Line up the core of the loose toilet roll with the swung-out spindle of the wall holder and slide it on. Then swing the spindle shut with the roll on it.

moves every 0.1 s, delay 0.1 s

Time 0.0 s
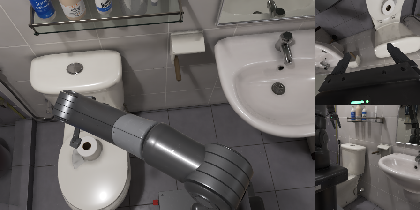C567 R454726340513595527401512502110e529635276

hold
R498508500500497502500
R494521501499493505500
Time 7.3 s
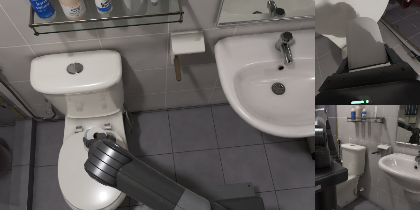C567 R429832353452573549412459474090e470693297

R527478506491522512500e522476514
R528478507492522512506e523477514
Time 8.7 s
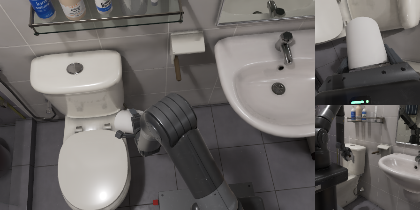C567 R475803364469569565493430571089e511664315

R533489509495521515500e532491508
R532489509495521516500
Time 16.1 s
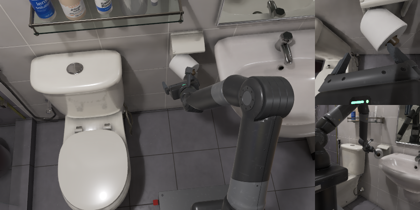C567 R521789406475565572594500533110e568663328

R516499519500490500500
R513499518500491500500
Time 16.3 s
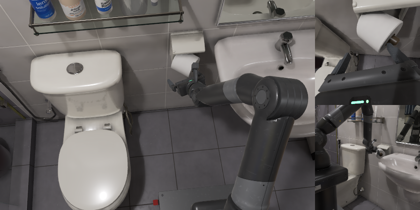C567 R526790410469565570591500540110e577666328

R510500517500492500500
R507500516500493500500
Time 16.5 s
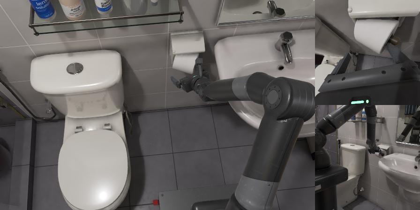C567 R529789414464565568589500547110e584669329

R504500514500494500500
R502500511500495500500
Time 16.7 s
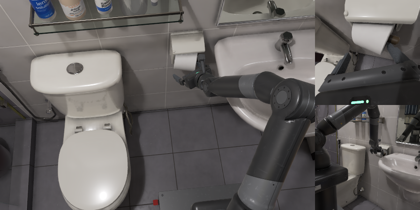C567 R530789418461565566586500551110e590672329

R501500508500496500500
R500500508
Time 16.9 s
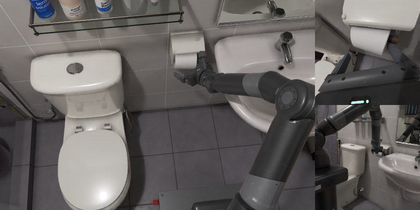C567 R531789421458565564584500555110e594675330

R500499508501499500500
R500499505
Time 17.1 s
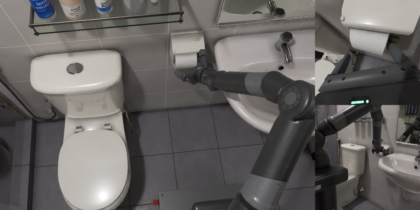C567 R531790422457565563583500556110e595677330

R500499505
hold
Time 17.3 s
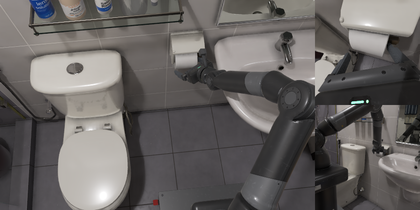C567 R531790423457565563583500556109e595677330

hold
hold
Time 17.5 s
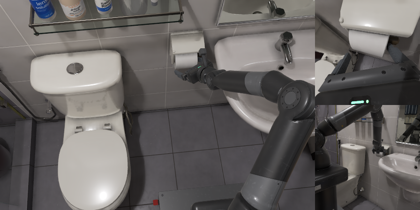C567 R531790423457565563583500556109e595677330

R503498499
R505495493
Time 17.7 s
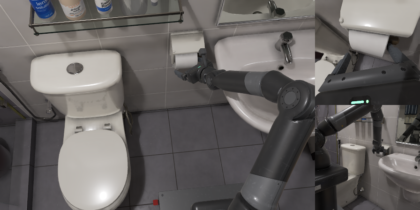C567 R531790423457565563583500556109e595677330

R506489482
R505483470500499500500
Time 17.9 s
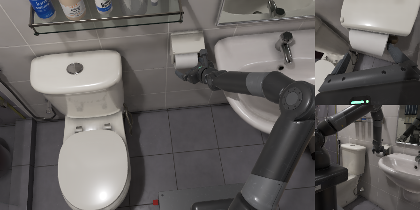C567 R532789422457564563583500556110e596676329

R504479461
R504477458
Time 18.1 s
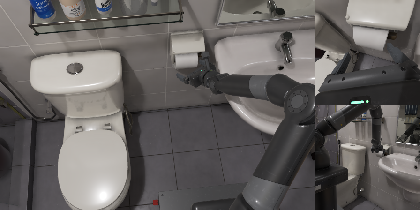C567 R533785415457564563582500557110e598671324

R504479461e505474469
R503482467e505480473
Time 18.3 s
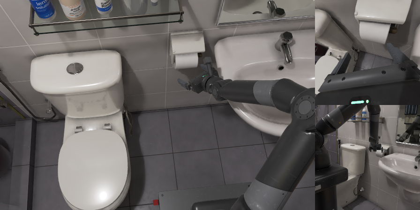C567 R534780406457564563582500557110e598664318

R502490481
R500497494
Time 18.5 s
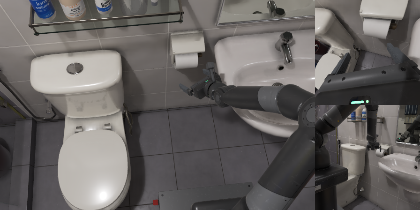C567 R535776399457564563582500557110e599660312

hold
hold
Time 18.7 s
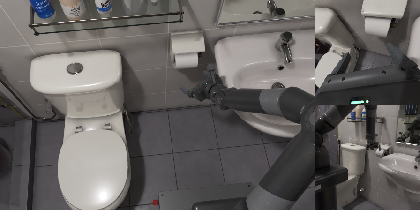C567 R535775397457564563582500557110e599659310

hold
hold
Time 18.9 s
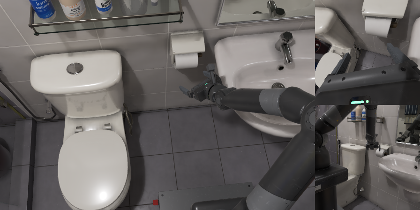C567 R535775397457564563582500557110e599659310

hold
hold
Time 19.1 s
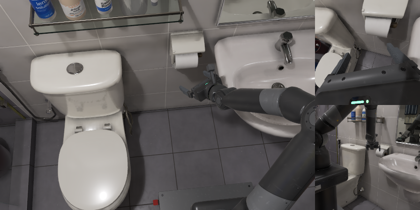C567 R535775397457564563582500557110e600659311

hold
hold
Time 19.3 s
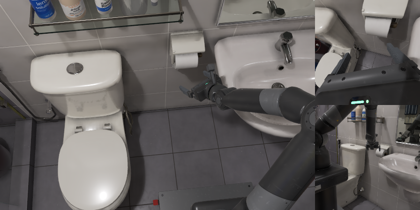C567 R535775397457564563582500557110e600659311

hold
hold
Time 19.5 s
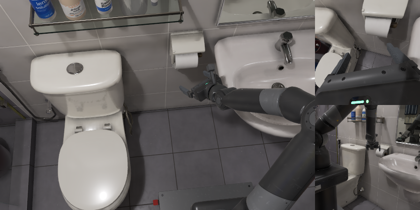C567 R535775397457564563582500557110e600659311

done
